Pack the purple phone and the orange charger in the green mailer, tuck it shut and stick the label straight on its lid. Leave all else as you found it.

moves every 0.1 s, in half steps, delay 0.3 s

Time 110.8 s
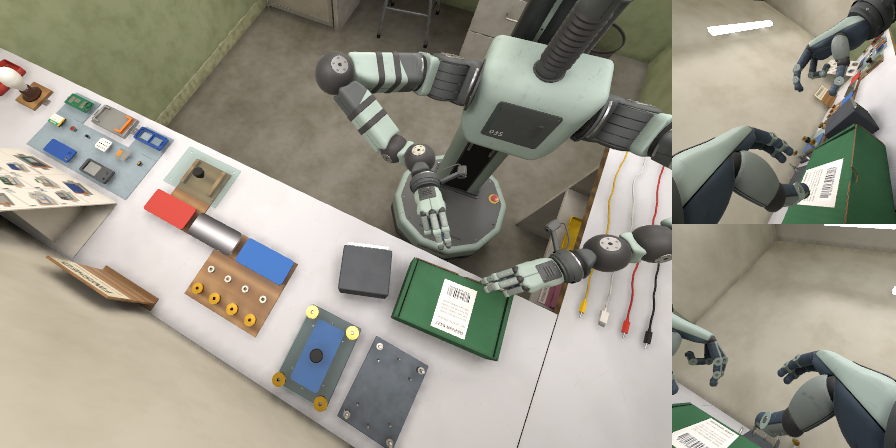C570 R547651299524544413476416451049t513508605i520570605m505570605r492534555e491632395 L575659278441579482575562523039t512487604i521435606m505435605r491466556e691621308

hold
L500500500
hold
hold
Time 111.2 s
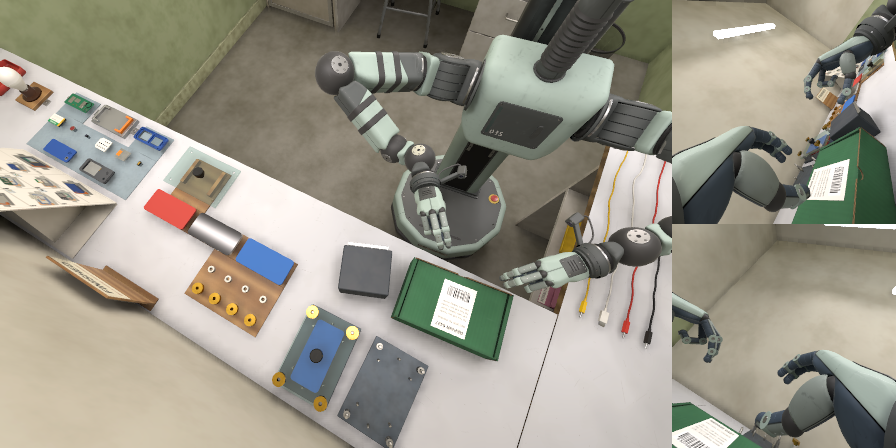C570 R547651299524544413476417451049t513508605i520570605m505570605r492534555e491632395 L579655279441579482576561523040t513487604i520434606m505435605r491466556e694621310

hold
R504498503
hold
hold
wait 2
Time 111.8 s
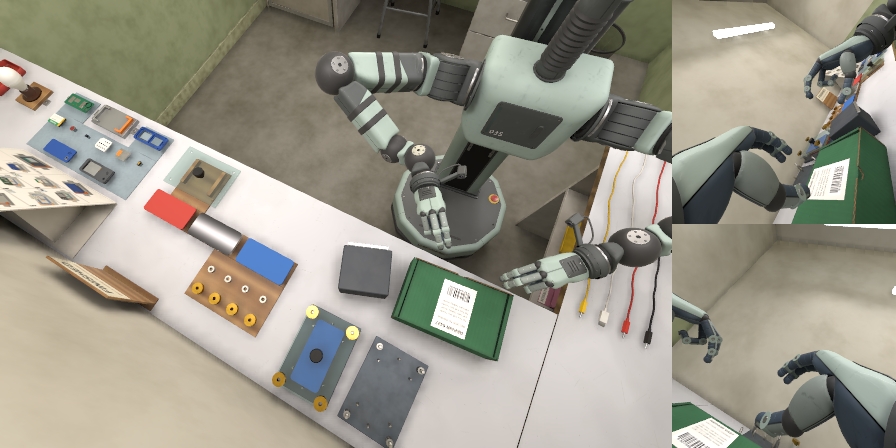C570 R547651299524544413476416451049t513508605i520570605m505570605r492534555e491632395 L579656278441579482576561523040t513487604i520434606m505435605r491466556e694621310

hold
hold
hold
hold
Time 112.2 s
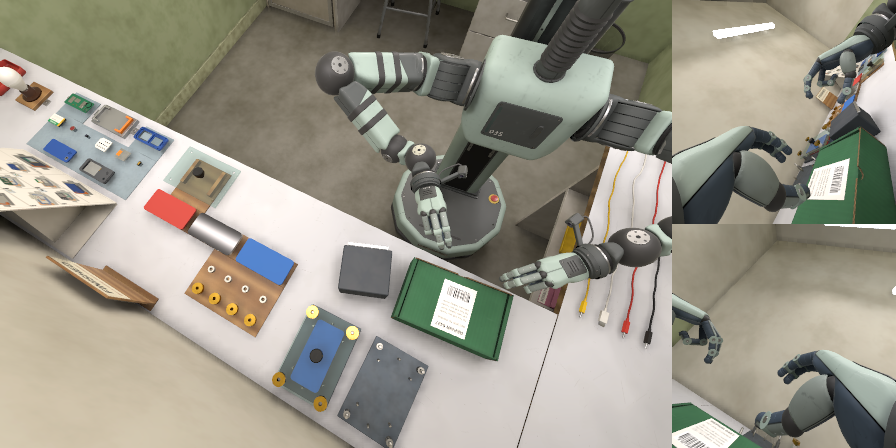C570 R547651299524544413476417451049t513508605i520570605m505570605r492534555e491632394 L579656278441579482576561523040t513487604i520434606m505435605r491466556e694621310

hold
hold
hold
hold
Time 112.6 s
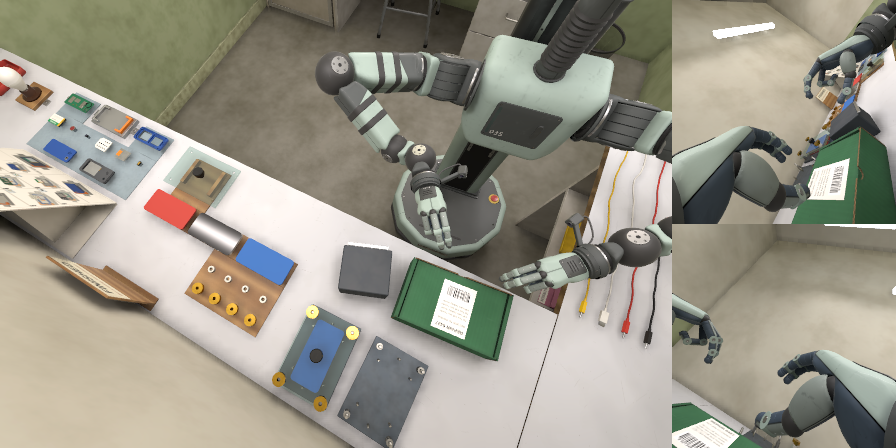C570 R547651299524544413476417451049t513508605i520570605m505570605r492534555e491632394 L579656278441579482576561523040t513487604i520434606m505435605r491466556e694621310

done
